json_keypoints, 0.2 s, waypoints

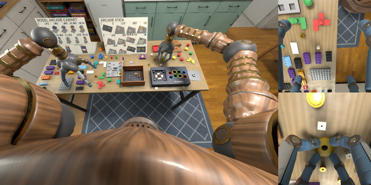R 783 -156 830, 0 0 -100, -79 61 0, 38, tips 0 -27 178, 30 -1 179, 1 31 179, -31 0 179. L 416 454 969, 0 0 -100, -64 -77 0, 195, tips 0 110 179, 110 0 179, 0 -110 179, -110 0 179. Base. Camera 78 6 1522, 41 4 -91, 11 -99 0
{"right": {"points": [783.3, -156.0, 949.6, 806.5, -173.7, 829.6, 760.3, -138.2, 829.6], "thumb": [0.0, -27.2, 178.2], "index": [30.5, -1.0, 179.1], "middle": [0.9, 30.7, 178.8], "ring": [-30.5, 0.5, 179.3]}, "left": {"points": [415.6, 454.5, 1089.2, 346.8, 371.6, 969.2, 484.7, 537.0, 969.2], "thumb": [0.0, 109.7, 178.8], "index": [109.8, 0.0, 178.8], "middle": [0.0, -109.8, 178.8], "ring": [-109.8, 0.0, 178.8]}, "base": [0.0, 0.0, 0.000]}

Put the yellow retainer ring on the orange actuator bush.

{"right": {"points": [781.8, -155.6, 972.4, 799.2, -168.8, 852.4, 764.7, -142.3, 852.4], "thumb": [0.0, -19.9, 174.5], "index": [17.0, 0.0, 173.2], "middle": [-0.2, 18.1, 173.2], "ring": [-16.8, 0.0, 173.4]}, "left": {"points": [415.3, 454.6, 1089.2, 346.7, 371.6, 969.2, 484.6, 537.1, 969.2]}, "base": [0.0, -0.2, 0.000]}
